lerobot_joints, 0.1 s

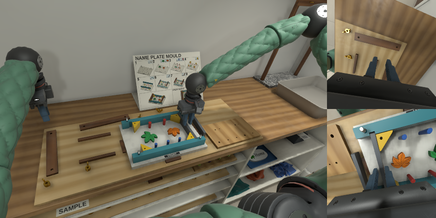R joints 127 4 -120 110 -58 57 84, 583 186 81, 0 0 -100, -3 100 0, 19. L joints 122 83 -107 91 94 -104 -76, 655 755 180, 0 0 -100, 99 12 0, 25. Torso joints 483. Camera 26 570 647, 73 -33 -60, -35 -93 9
{"right_j1.pos": 127.3, "right_j2.pos": 4.2, "right_j3.pos": -119.6, "right_j4.pos": 109.7, "right_j5.pos": -58.1, "right_j6.pos": 57.0, "right_j7.pos": 84.3, "right_grip.pos": 18, "left_j1.pos": 121.5, "left_j2.pos": 83.1, "left_j3.pos": -107.3, "left_j4.pos": 90.8, "left_j5.pos": 93.6, "left_j6.pos": -103.6, "left_j7.pos": -75.8, "left_grip.pos": 23, "t1.pos": 482.7}

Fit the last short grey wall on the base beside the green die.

{"right_j1.pos": 129.4, "right_j2.pos": 6.3, "right_j3.pos": -118.8, "right_j4.pos": 110.9, "right_j5.pos": -56.7, "right_j6.pos": 58.5, "right_j7.pos": 84.1, "right_grip.pos": 24, "left_j1.pos": 121.6, "left_j2.pos": 83.1, "left_j3.pos": -107.3, "left_j4.pos": 90.8, "left_j5.pos": 93.6, "left_j6.pos": -103.7, "left_j7.pos": -75.8, "left_grip.pos": 23, "t1.pos": 482.1}
